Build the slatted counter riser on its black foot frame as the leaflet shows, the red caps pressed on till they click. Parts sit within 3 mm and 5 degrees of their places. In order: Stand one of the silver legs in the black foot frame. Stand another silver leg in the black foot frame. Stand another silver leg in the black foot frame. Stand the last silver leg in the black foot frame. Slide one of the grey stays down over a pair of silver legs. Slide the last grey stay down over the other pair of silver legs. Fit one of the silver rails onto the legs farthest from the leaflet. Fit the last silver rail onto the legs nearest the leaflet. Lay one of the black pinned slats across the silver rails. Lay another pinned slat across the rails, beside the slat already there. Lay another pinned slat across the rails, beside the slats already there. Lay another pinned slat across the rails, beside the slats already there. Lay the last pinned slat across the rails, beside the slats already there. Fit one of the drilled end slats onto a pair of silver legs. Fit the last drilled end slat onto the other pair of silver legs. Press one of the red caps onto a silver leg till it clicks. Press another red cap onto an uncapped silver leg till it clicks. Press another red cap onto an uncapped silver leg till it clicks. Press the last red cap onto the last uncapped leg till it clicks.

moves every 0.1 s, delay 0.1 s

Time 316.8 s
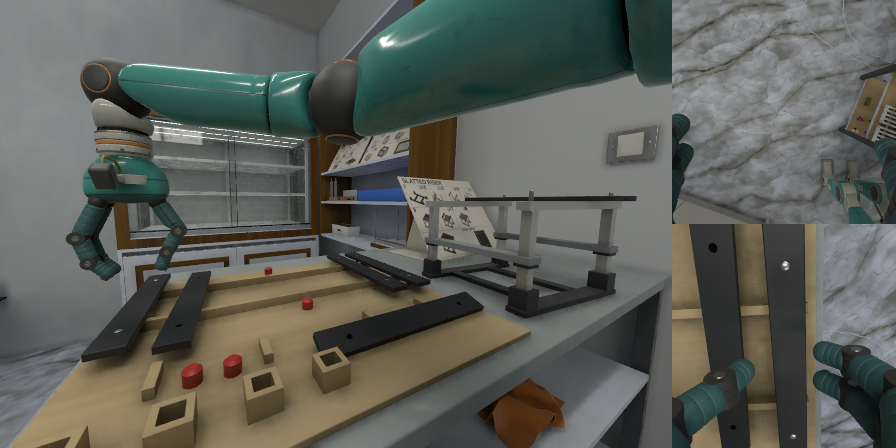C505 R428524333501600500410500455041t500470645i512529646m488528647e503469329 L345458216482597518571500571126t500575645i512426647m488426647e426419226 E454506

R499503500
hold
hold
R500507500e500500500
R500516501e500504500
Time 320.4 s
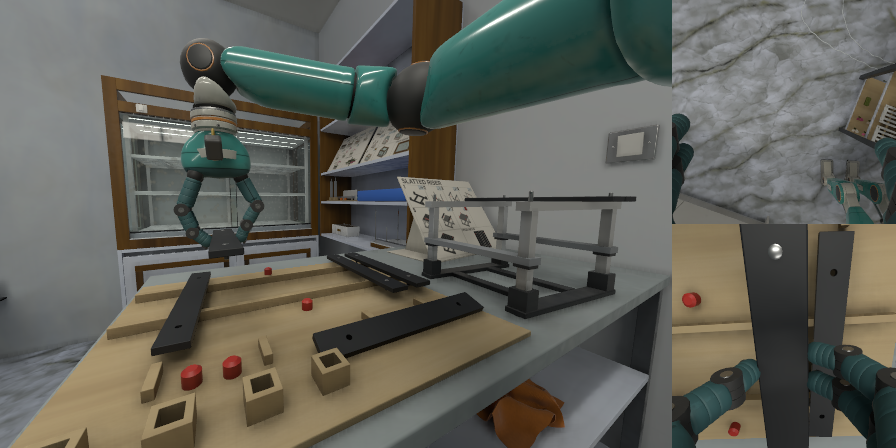C505 R459513340502600502410503457031t500475645i512523646m488523647e530463340 L345458216482597518571500570126t500575645i512426647m488426647e425419226 E454506

R548482511501501498500
R548483511500501498500
R549483511500501498500
R549484511500501498500
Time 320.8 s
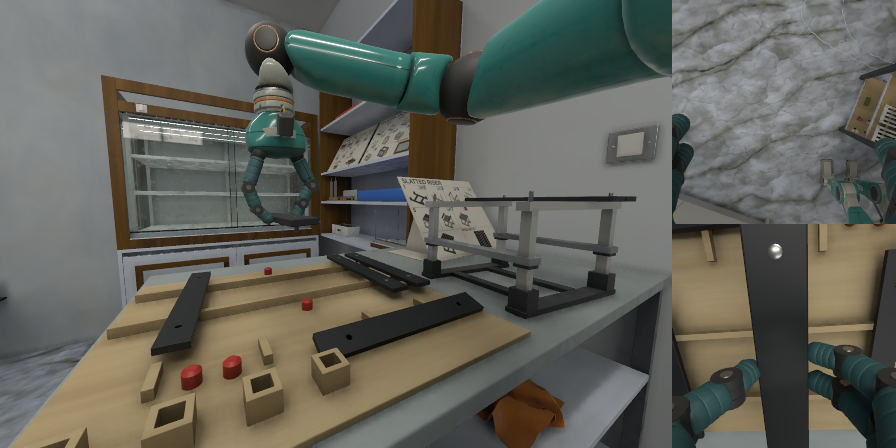C505 R481504345504600503409505458031t500475645i512523646m488523647e550459341 L345458216482597519571500570126t500575645i512426647m488426647e425419226 E454506

R549484511500501498500e543486491
R549485511501501498500
R549485511
R549485511500501498500
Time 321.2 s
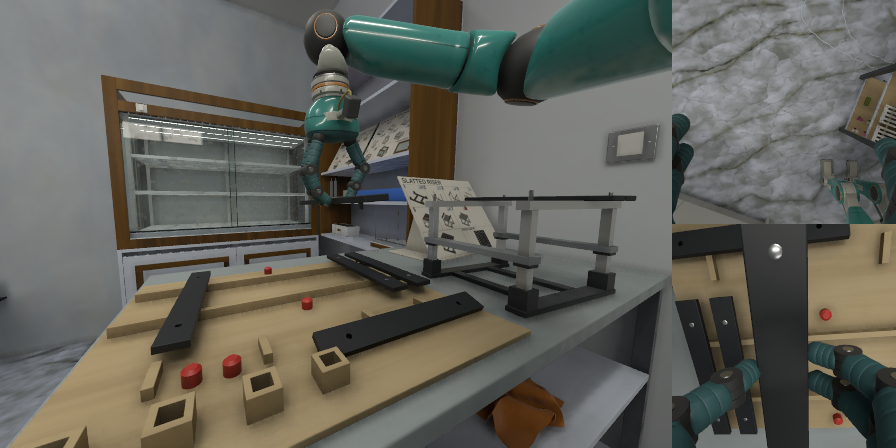C505 R503497350507600504409508459031t500475645i512523646m488523647e569453337 L345458216482597518571500571126t500575645i512426647m488426647e425419226 E454506

R549486511
R549487511501501498500
R550488511
R550488511501501498500
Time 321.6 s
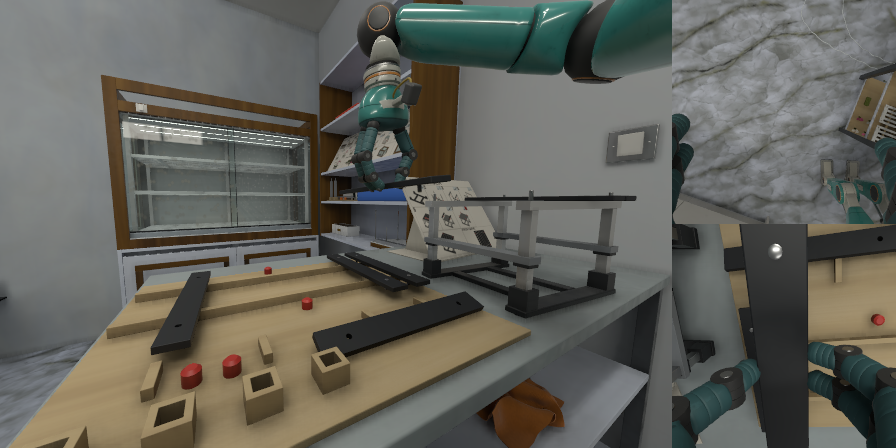C505 R525491355509599505409510461031t500475645i512523646m488523647e587449328 L345457216482597518571500570126t500575645i512426647m488426647e425419226 E454506

R550488511
R550490511500501498500
R550491511500501498500
R550491511501501498500
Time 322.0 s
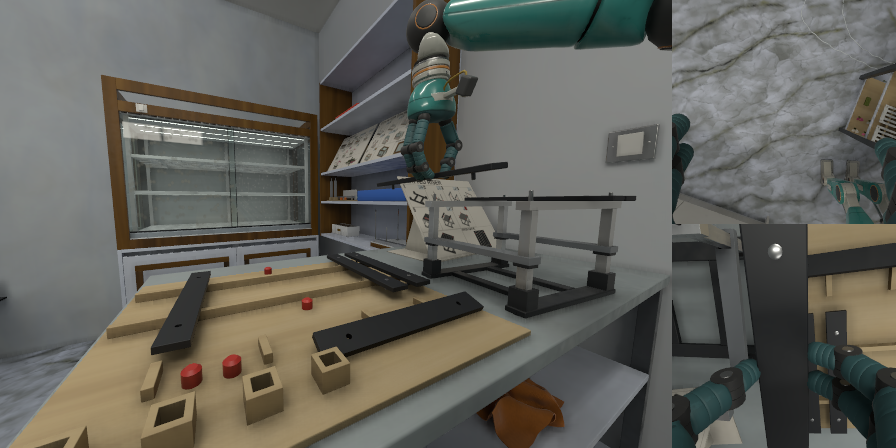C505 R547486359511599505408512462031t500475645i512523646m488523647e600445317 L345457216482597519571500571126t500575645i512426647m488426647e425419226 E454506

R550492512501501498500e519498478
R550494512501501498500
R550495512501501498500
R551498511501501498500
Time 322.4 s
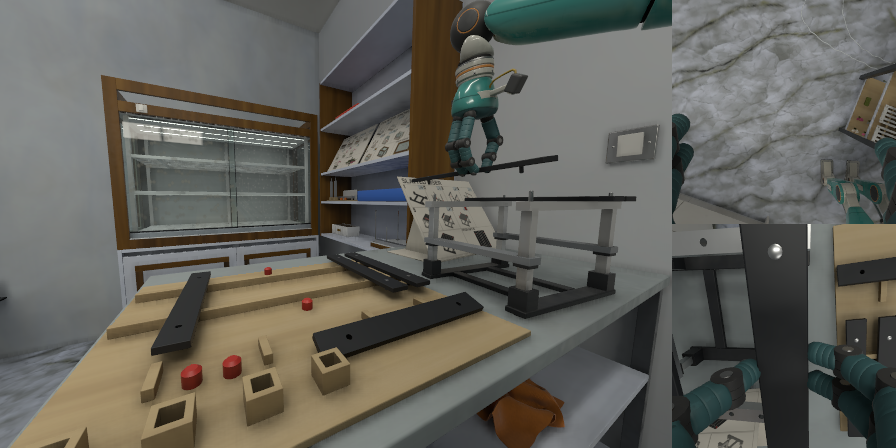C505 R570483365514599506408515463031t500475645i512523646m488523647e609444307 L345458216482597519571500571126t500575645i512426647m488426647e425419226 E454506

R550501511501501498500
R546507511
R540512509
R526515506501500499500
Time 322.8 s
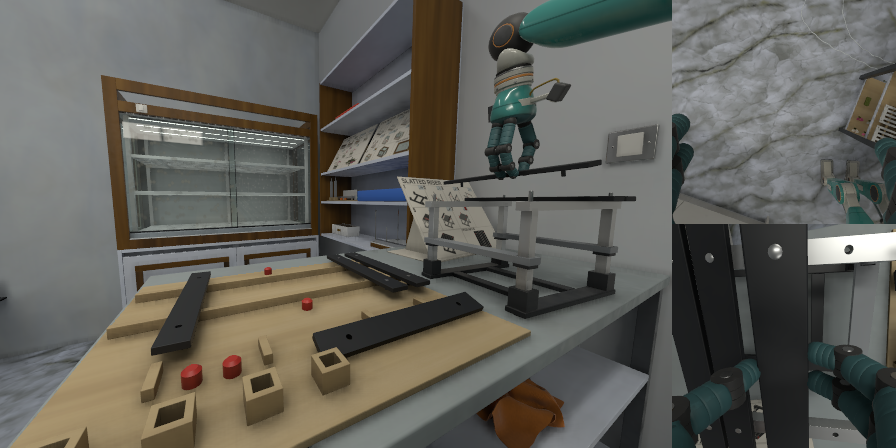C505 R591485369516599506408517464031t500475645i512523646m488523647e613443299 L345458216482597519571500571126t500575645i512426647m488426647e425419226 E454506

R512515503
R504509501
hold
R500500500
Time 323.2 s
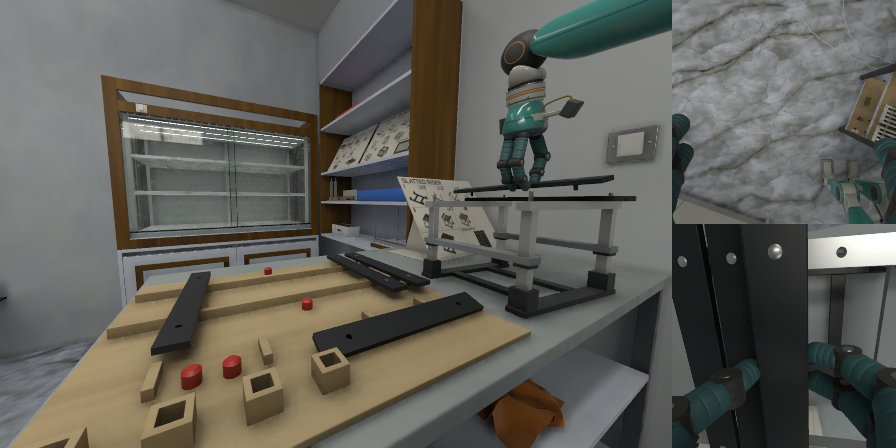C505 R597490370517598507408518464031t500475645i512523646m488523647e614443297 L345458216482597518571500571126t500575645i512426647m488426647e425419226 E454506

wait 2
R499502500501501500500
R499504499
R499504498502500500500
R499504499502500501500
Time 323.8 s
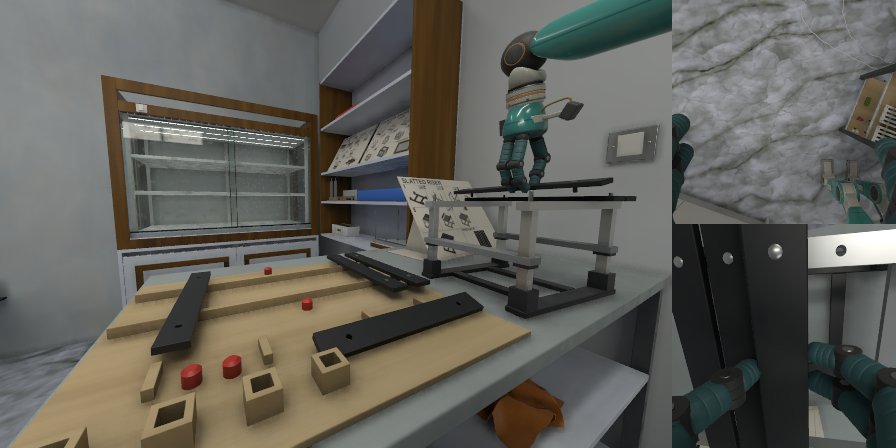C505 R597491370517598508408518465031t500475645i512523646m488523647e615443296 L345458216482597518571500571126t500575645i512426647m488426647e425419226 E454506

R499504499
R499504499501500500500e502504499
R500504500
R500504500
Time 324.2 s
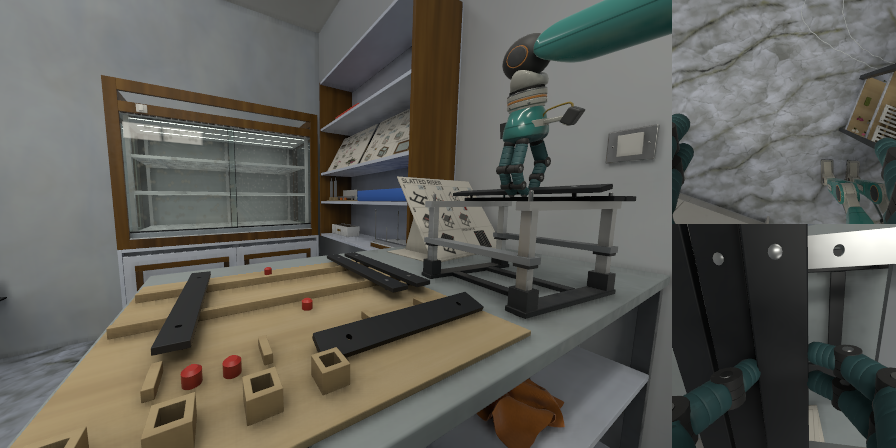C505 R596493370516598510408519466031t500475645i512523646m488523647e615443295 L345458216482597518571500571126t500575645i512426647m488426647e425419226 E454506

R500505500
R500505500
R500504500
R500500500
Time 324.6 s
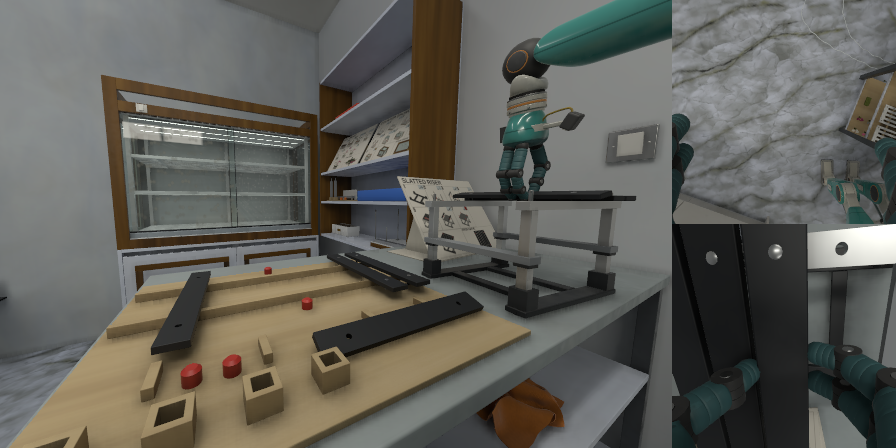C505 R596495370516598510408519466031t500475645i512523646m488523647e616443295 L345457216482597518571500571126t500575645i512426647m488426647e425419226 E454506

hold
hold
hold
hold
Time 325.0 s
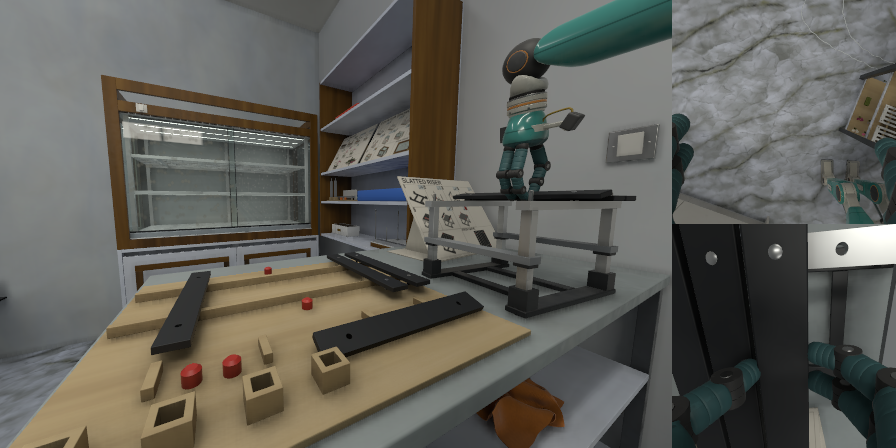C505 R596495370517598510408519466031t500475645i512523646m488523647e616443295 L345458216482597518571500571126t500575645i512426647m488426647e425419226 E454506

hold
Rt500512496i500492498m500490497
Rt500505499i500496500m500496499
Rt500499500i500501500m500501500
Rt500498500i500502500m500502500
Rt500497500i500503500m500503500
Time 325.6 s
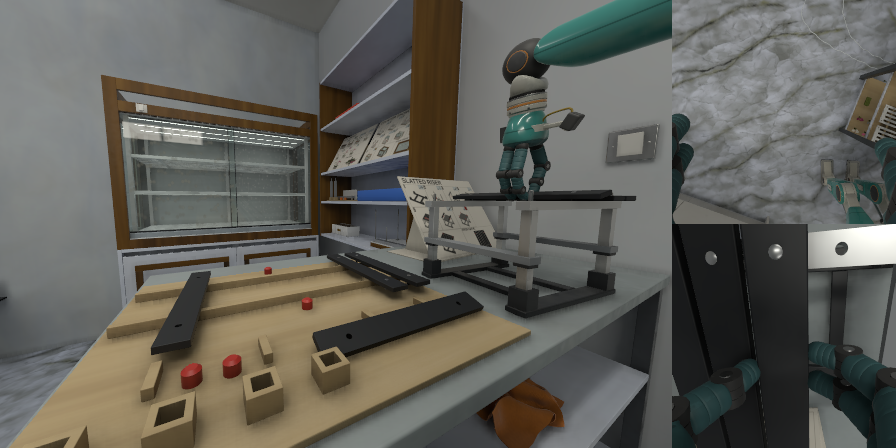C505 R596495370516598510408519466033t500474645i512524647m488524647e616443295 L345457216482597518571500571126t500575645i512426647m488426647e425419226 E454506

Rt500497500i500503500m500503500
Rm500504500
Ri500502500
Ri500502500
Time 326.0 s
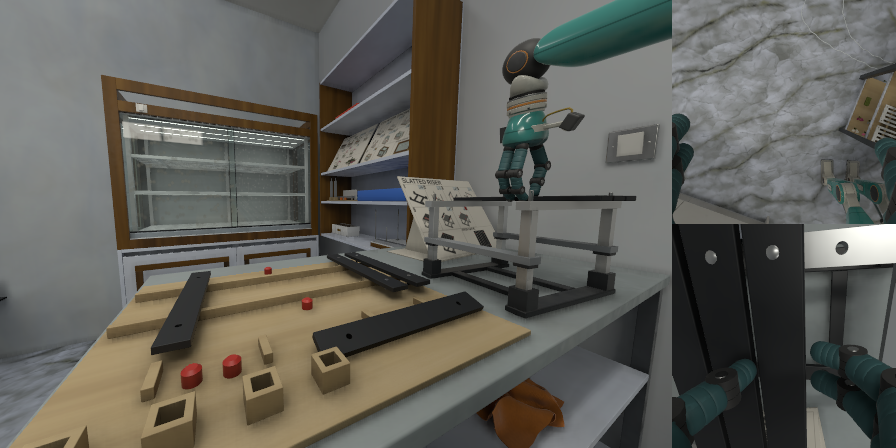C505 R596495370516598510408519466039t500471645i512527647m488527647e616443295 L345457216482597518571500571126t500575645i512426647m488426647e425419226 E454506

hold
hold
R500491500t500499500
R499483500
R493483499
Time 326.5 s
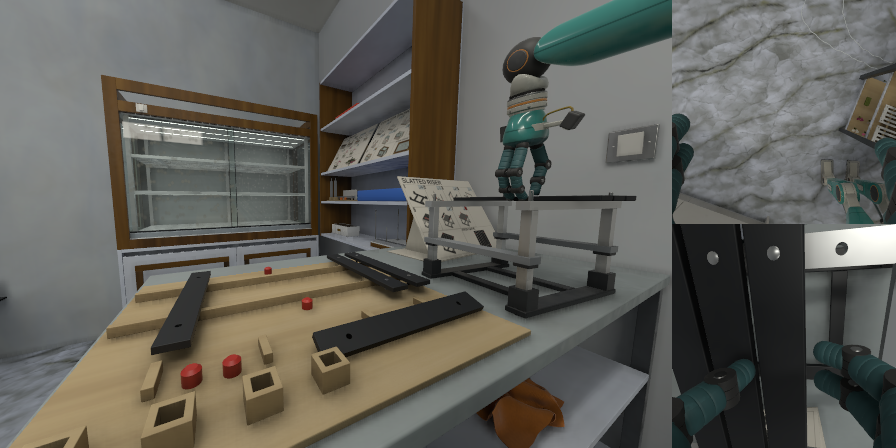C505 R596493370516598510408519466042t500470645i512529647m488529647e616443295 L345457216482597518571500571126t500575645i512426647m488426647e425419226 E454506

R485488499499500501500
R472495499499499502500
R462502498498498502500
R455507497498498502500
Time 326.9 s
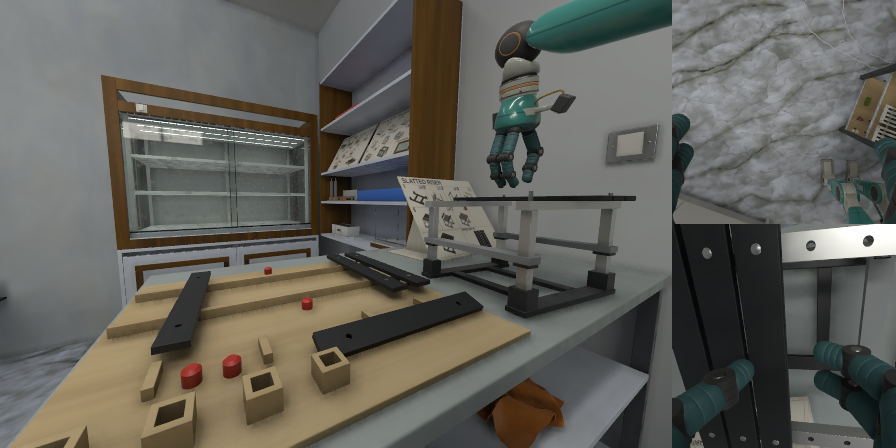C505 R589488370515598510408517465042t500470645i512529647m488529647e614443298 L345457216482597518571500571126t500575645i512426647m488426647e425419226 E454506

R452510496498498503500
R452512496498498503500
R453514497498498503500
R454517498498499503500
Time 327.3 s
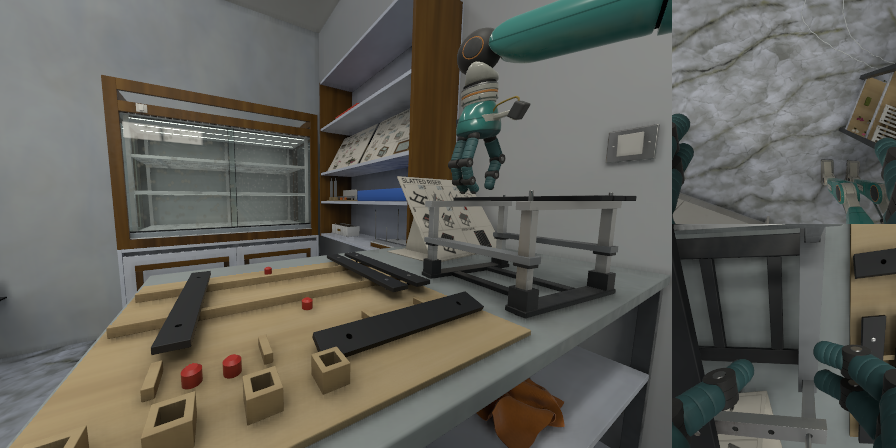C505 R569492368511599507408513462042t500470645i512529647m488529647e609444306 L345457216482597518571500571126t500575645i512426647m488426647e425419226 E454506

R454519499498499503500
R455520501499498503500
R456521503499498503500
R457523505498498503500
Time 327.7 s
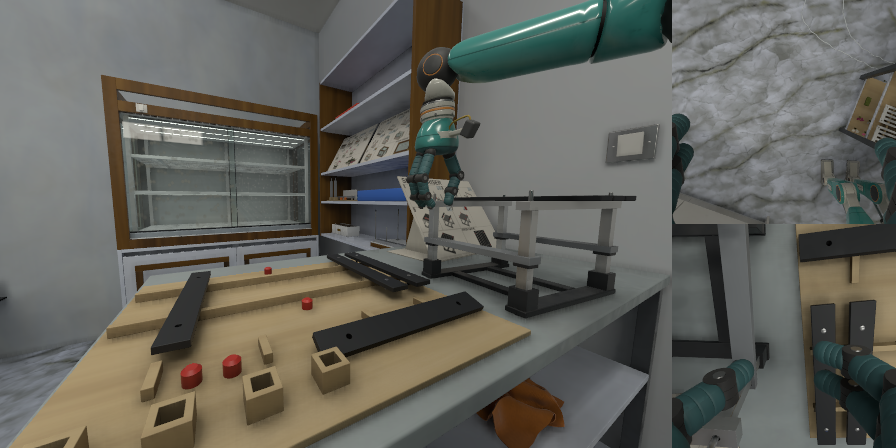C505 R548501368507600505409508459042t500470645i512529647m488529647e601446316 L345457216482597518571500571126t500575645i512426647m488426647e425419226 E454506

R457525508498498503500
R459527511
R462528514499499502500
R467528515499498503500e473512518
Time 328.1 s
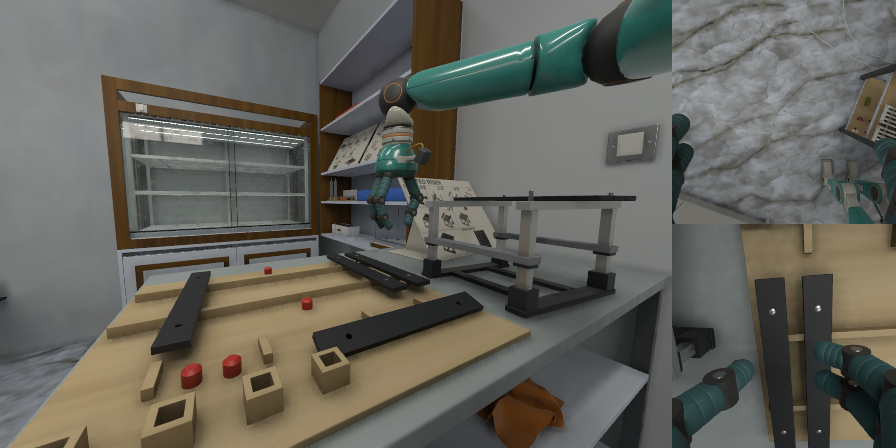C505 R529512371503600502410504457042t500470645i512529647m488529647e590452328 L345457216482597518571500571126t500575645i512426647m488426647e425419226 E454506

R473526515499498502500e475511515
R482520512e482509510
R490516508500500501500
R496508504
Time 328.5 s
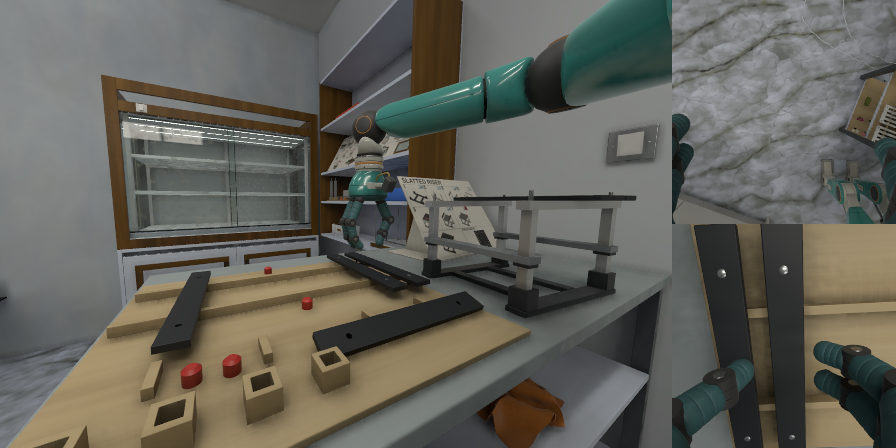C505 R517523377501600500411501455042t500470645i512529647m488529647e579457335 L345457216482597518571500571126t500575645i512426647m488426647e425419226 E454506

hold
hold
R501507499
R500516499
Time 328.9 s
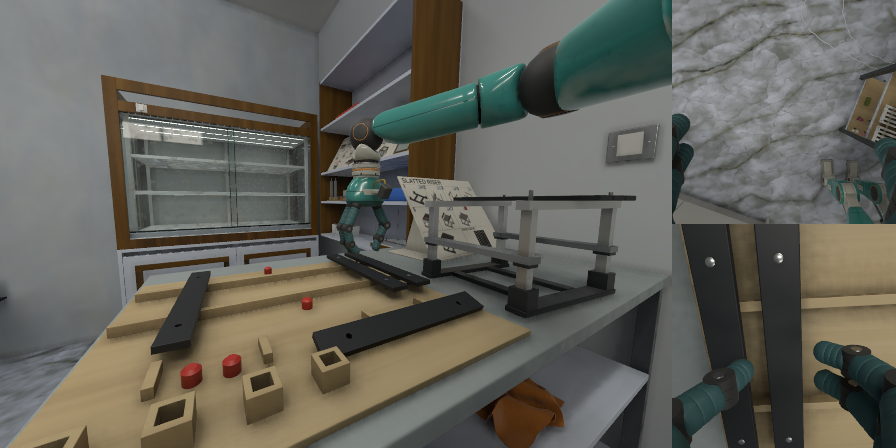C505 R516525378500600500411500455042t500470645i512529647m488529647e577458335 L345457216482597518571500571126t500575645i512426647m488426647e425419226 E454506

R500521499
R500522499
R500520500
R500514500
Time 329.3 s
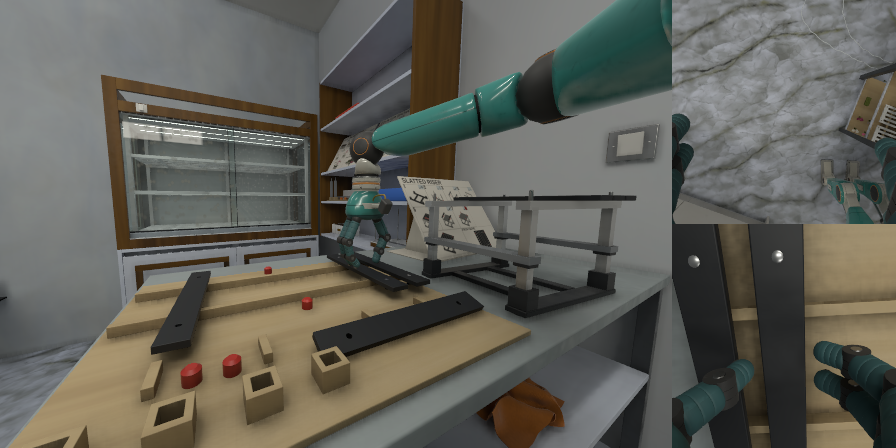C505 R516533378500600500410500455042t500470645i512529647m488529647e577460336 L345457216482597518571500571126t500575645i512426647m488426647e425419226 E454506

R500507500
hold
hold
hold
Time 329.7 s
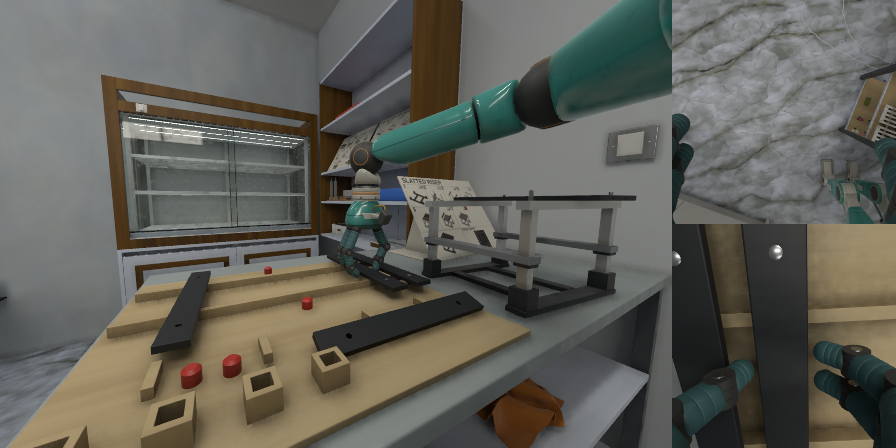C505 R516537378500600500411500455042t500470645i512529647m488529647e577461336 L345457216482597518571500571126t500575645i512426647m488426647e425419226 E454506

Rt500505500i500495500m500494500
hold
Ri500495500m500494500
Rt500505500i500495500m500494500
Rt500501500i500499500m500498500
Rt500505499i500496499m500495499
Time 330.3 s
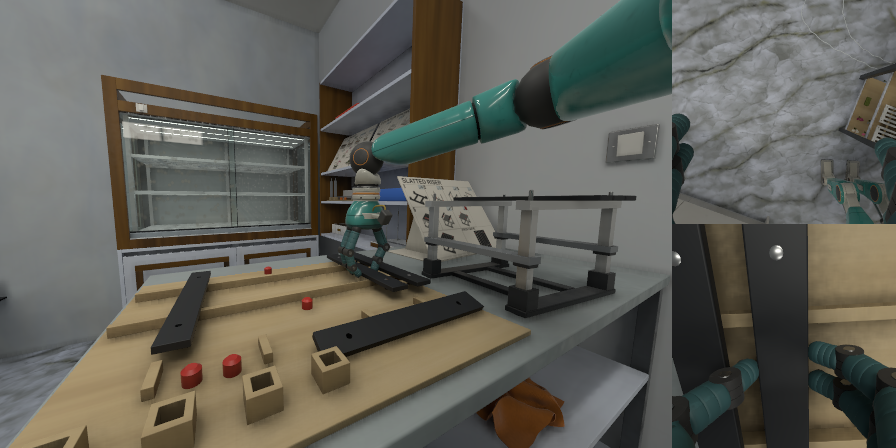C505 R516537378500600500411500455032t500474646i512524647m488524647e577461336 L345457216482597518571500571126t500575645i512426647m488426647e425419226 E454506

Rt500510497i500493498m500492497
Rt500514495i500490497m500489496
hold
Rt500514496i500490497m500489497
Rt500513496
hold
R500500500
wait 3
R500490500
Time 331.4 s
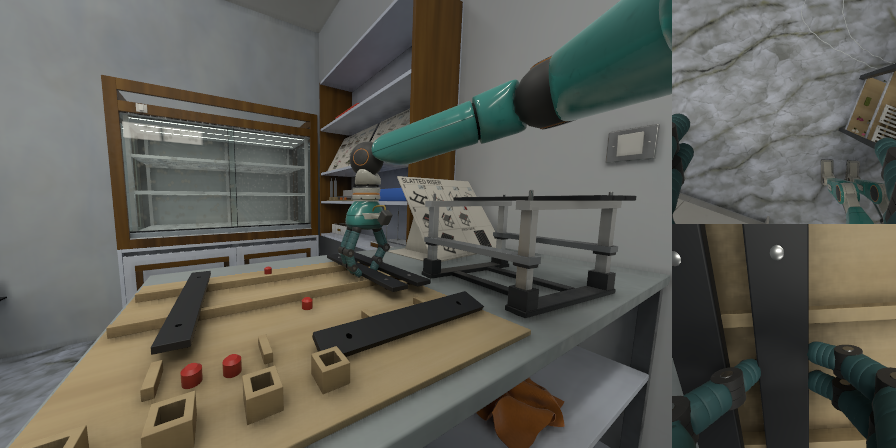C505 R517537378500600500411500455031t500475645i512523646m488523647e577461336 L345457216482597518571500571126t500575645i512426647m488426647e425419226 E454506

R501480500
R503470499
R506463498
R513458497501500499500
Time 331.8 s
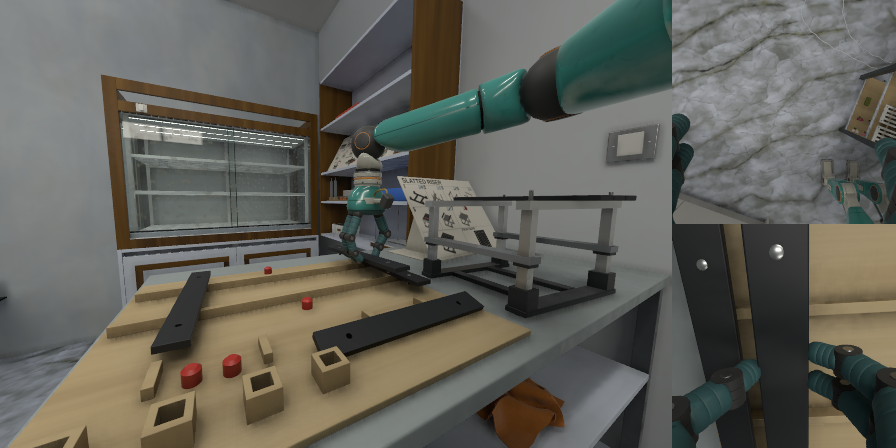C505 R517528377500600500410500455031t500475645i512523646m488523647e578459335 L345457216482597518571500571126t500575645i512426647m488426647e425419226 E454506

R519456496501501498500
R524457496
R528460496500501498500
R532462495501501497500
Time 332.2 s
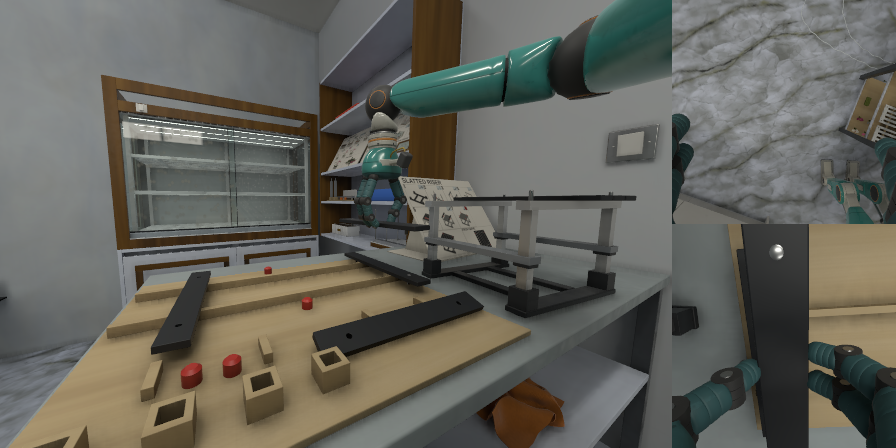C505 R526508376502600502410502456031t500475645i512523646m488523647e585453331 L345457216482597518571500571126t500575645i512426647m488426647e425419226 E454506

R534464494501501497500
R537468494501502498500
R539471494501502498500
R541474493501502497500
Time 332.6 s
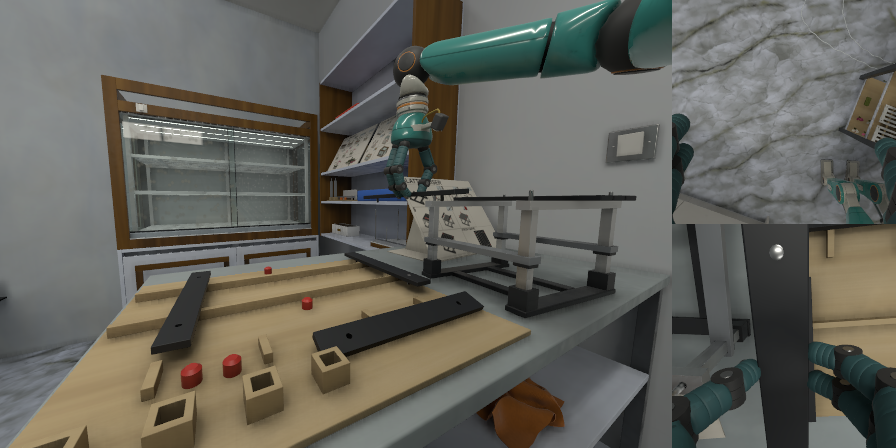C505 R542493374505600503409506459031t500475645i512523646m488523647e593448324 L345457216482597518571500571126t500575645i512426647m488426647e425419226 E454506

R543478493501502496500
R545483493501502496500e521497479
R547488492501502497500e522499477
R548495492501502497500
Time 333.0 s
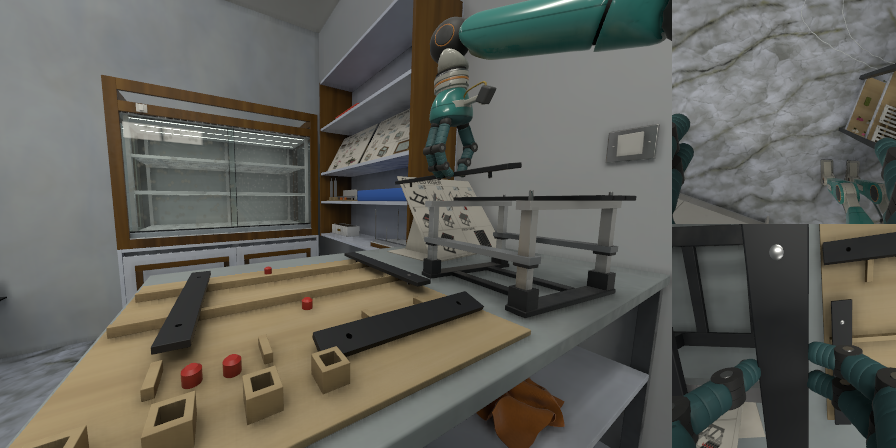C505 R562484370510599505408511461031t500475645i512523646m488523647e603446315 L345457216482597519571500571126t500575645i512426647m488426647e425419226 E454506

R548501493502502496500
R543508494502501496500
R536513494501501497500
R525514496
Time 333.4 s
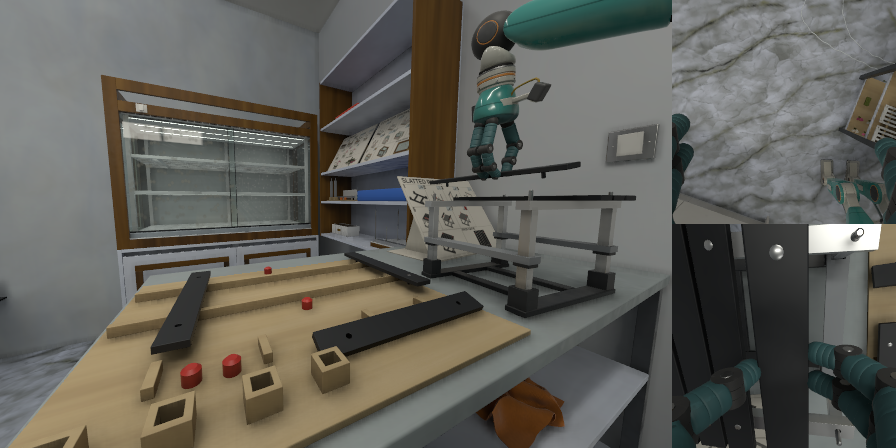C505 R582486367516599507408517464031t500475645i512523646m488523647e612445303 L345457216482597519571500571126t500575645i512426647m488426647e425419226 E454506

R514513498500501499500
R506508500
hold
R500500500
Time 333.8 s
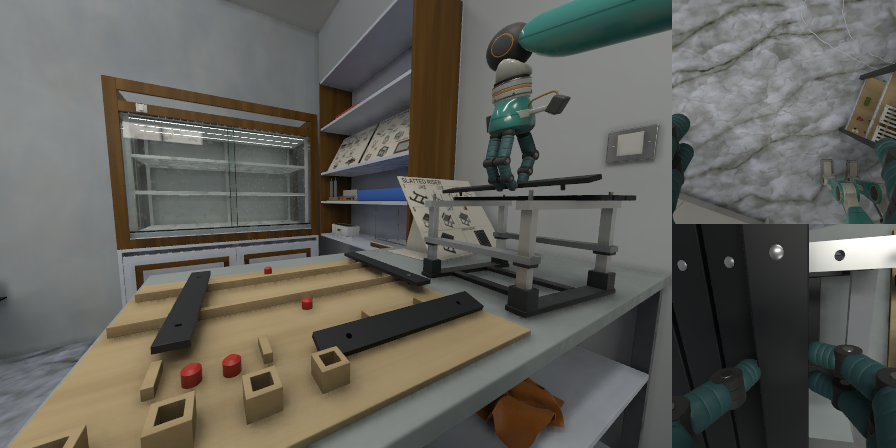C505 R587490366517598507408518465031t500475645i512523646m488523647e614444298 L345457216482597518571500571126t500575645i512426647m488426647e425419226 E454506

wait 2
R500502500501500500500
R499504500502500501500
R499504499
R499504499501500501500
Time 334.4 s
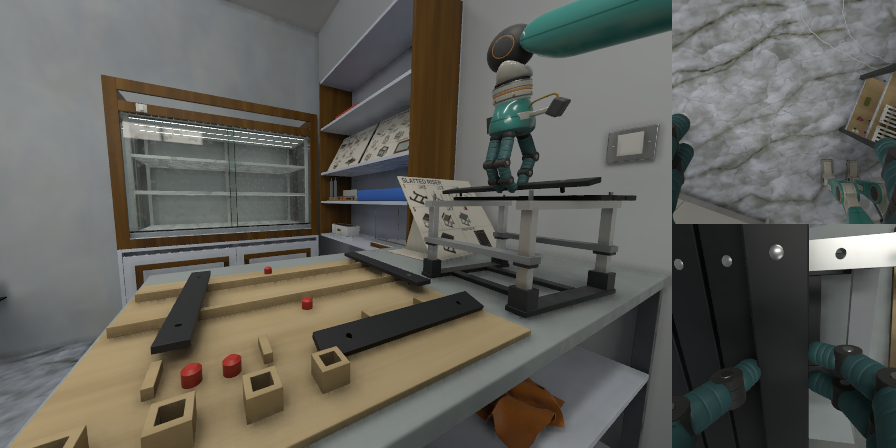C505 R587491366516598508408518465031t500475645i512523646m488523647e615444297 L345457216482597518571500571126t500575645i512426647m488426647e425419226 E454506

R500505500
R500505500
R500506500
R500506500
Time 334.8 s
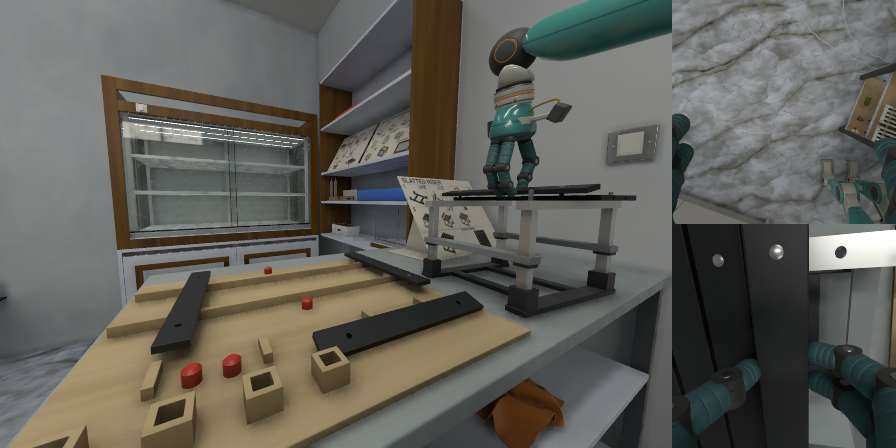C505 R587493366516598509408518465031t500475645i512523646m488523647e615444296 L345457216482597518571500571126t500575645i512426647m488426647e425419226 E454506

R500505500
R500504500
R500500500
hold
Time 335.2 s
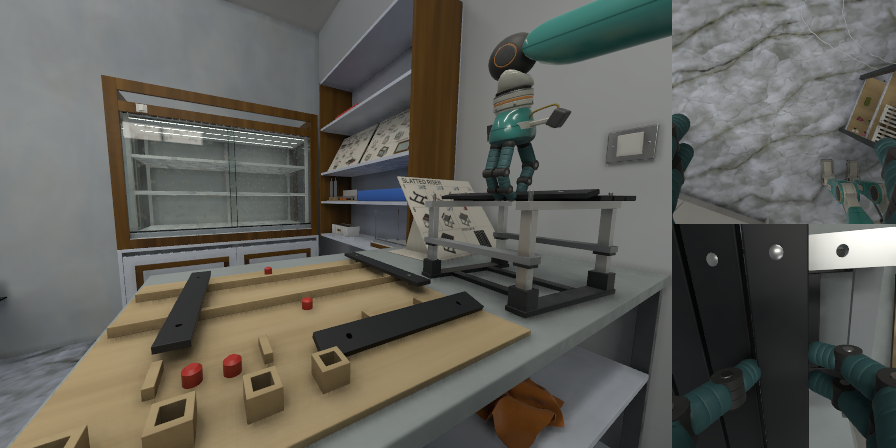C505 R587495366516598510408518465031t500475645i512523646m488523647e616444296 L345457216482597519571500571126t500575645i512426647m488426647e425419226 E454506

hold
hold
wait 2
Rt500507499i500495499m500494499
Rt500499500i500499500m500499500
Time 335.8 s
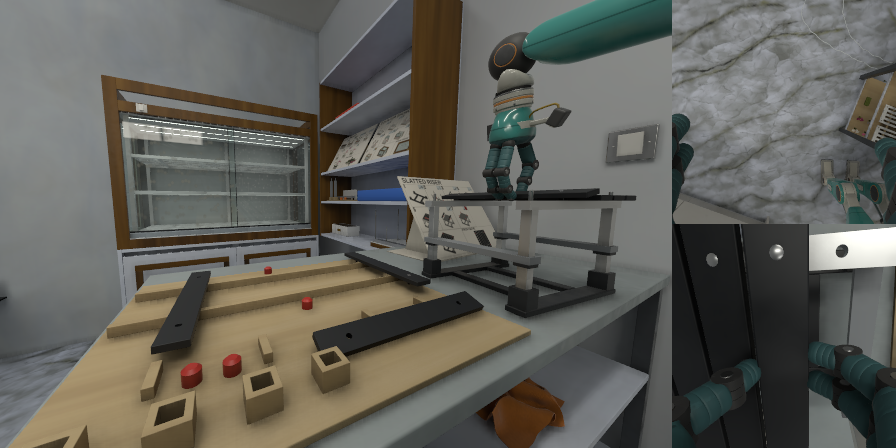C505 R587495366516598509408518465031t500475645i512523646m488523647e615444296 L345457216482597518571500571126t500575645i512426647m488426647e425419226 E454506

Rt500498500i500501500m500501500
Rt500497500i500503500m500503500
Rt500497500i500504500m500504500
hold
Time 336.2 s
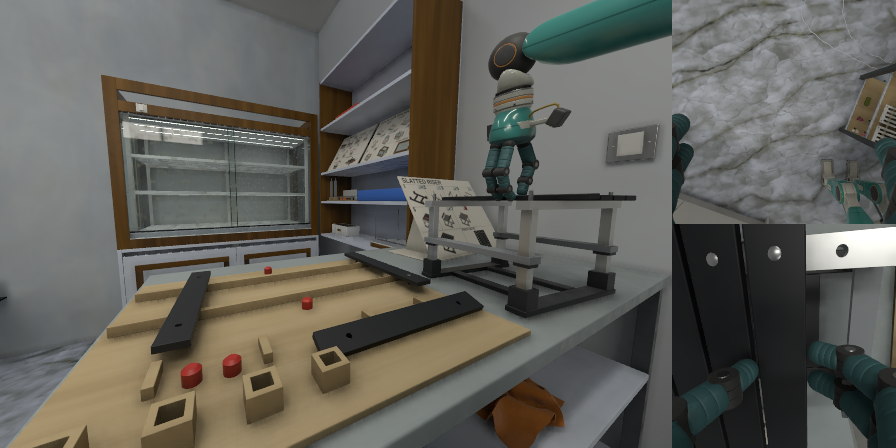C505 R587495366516598509408518465036t500473645i512525647m488525647e615444296 L345457216482597518571500571126t500575645i512426647m488426647e425419226 E454506

Rt500499500i500503500m500503500
Rt500499500m500502499
hold
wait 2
R500490500
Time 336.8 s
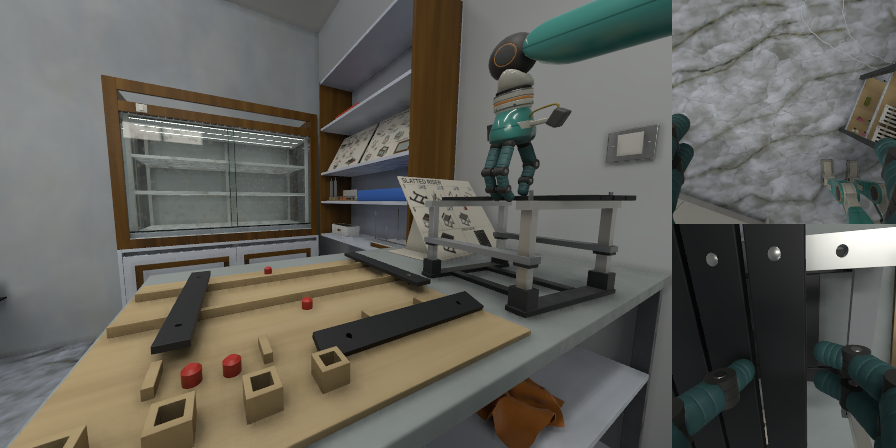C505 R587495366516598509408518465042t500470645i512529647m488529646e615444296 L345457216482597518571500571126t500575645i512426647m488426647e425419226 E454506

R498481500
R489482500500499501500
R479487501499499502500
R466496500498498502500
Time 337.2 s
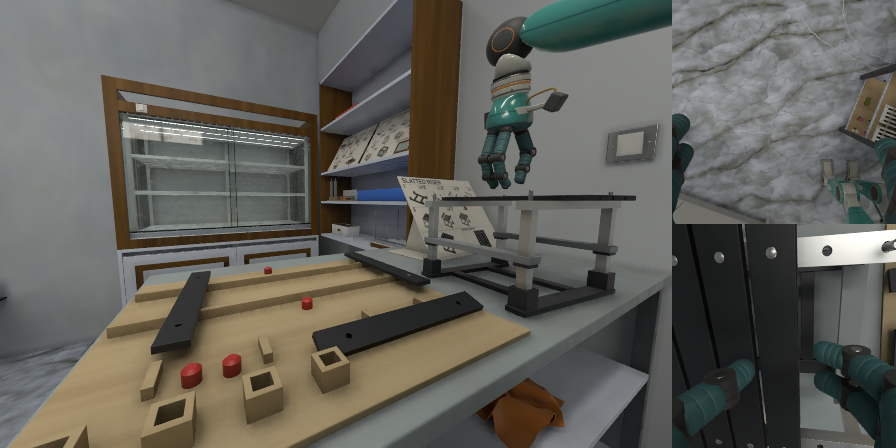C505 R584488366514599509408517465042t500470645i512529647m488529646e615444297 L345457216482597518571500571126t500575645i512426647m488426647e425419226 E454506

R454506499498497503500
R450513498498498503500
R451517498498498503500
R452522501498498504500
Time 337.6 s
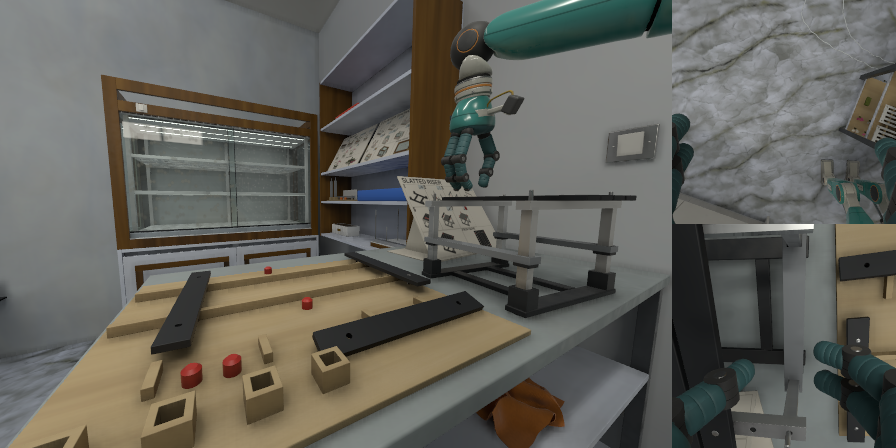C505 R564491366510599506409512461042t500470645i512529647m488529646e609444306 L345457216482597518571500571126t500575645i512426647m488426647e425419226 E454506

R454526505498498504500
R457529510498497503500
R460530515498497503500
R465532521498498503500
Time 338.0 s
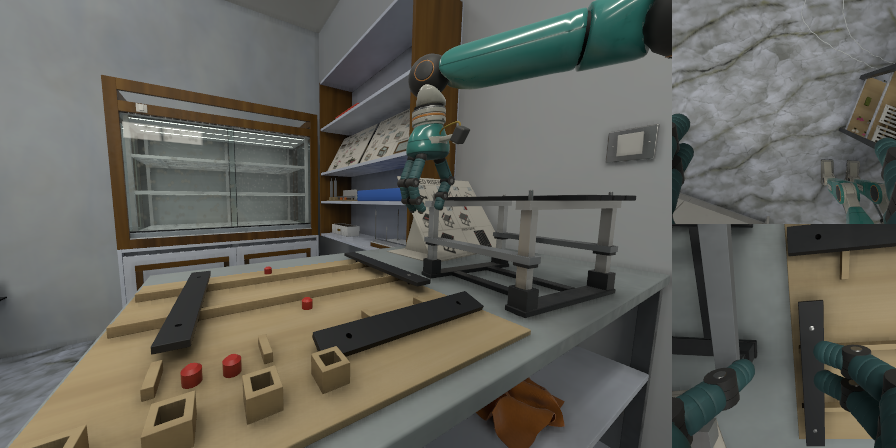C505 R544503369505600503410506457042t500470645i512529647m488529646e600447317 L345457216482597518571500571126t500575645i512426647m488426647e425419226 E454506

R470534525498498503500
R476534527499498503500
R482531527500499503500
R489525520
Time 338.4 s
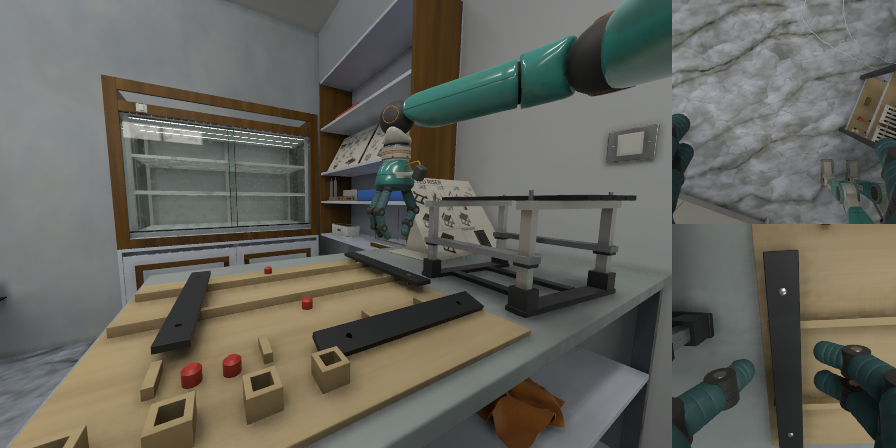C505 R532518380501600500411501455042t500470645i512529647m488529646e588453329 L345457216482597518571500571126t500575645i512426647m488426647e425419226 E454506

R495517513500500501500
R499509506
hold
hold
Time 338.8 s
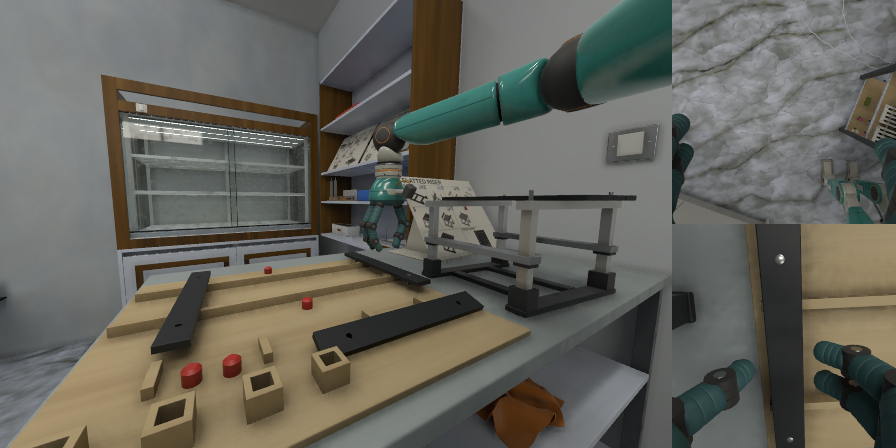C505 R530525385500600500411500455042t500470645i512529647m488529646e583457333 L345457216482597518571500571126t500575645i512426647m488426647e425419226 E454506

hold
R499507500e498498500
R499516500
R499521500
